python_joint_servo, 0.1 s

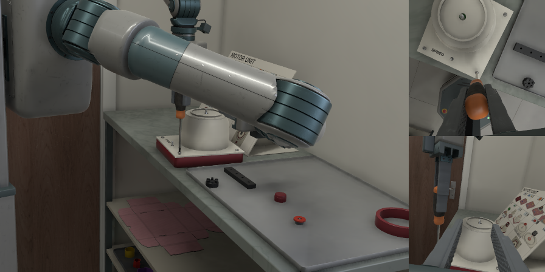R joints 63 67 -90 115 5 30 -122, 519 -138 198, 19 98 -5, 98 -19 0, 50. L joints 112 15 -108 121 102 -69 -61, 446 0 198, 1 0 -100, 32 -95 0, 29. Torso joints 766. Base. Camera -430 -1273 554, 58 76 -28, 81 -59 5
right.servo_j([1.092, 1.162, -1.577, 2.010, 0.093, 0.527, -2.128])
right.gripper.move(0.050)
left.servo_j([1.955, 0.261, -1.887, 2.109, 1.789, -1.208, -1.070])
left.gripper.move(0.029)
torso.move(0.766)
base.move(0.000, 0.000, 0.000)

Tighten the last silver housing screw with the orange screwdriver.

right.servo_j([1.094, 1.162, -1.577, 2.009, 0.093, 0.527, -2.126])
left.servo_j([1.907, 0.280, -1.848, 2.112, 1.758, -1.253, -1.716])
left.gripper.move(0.019)
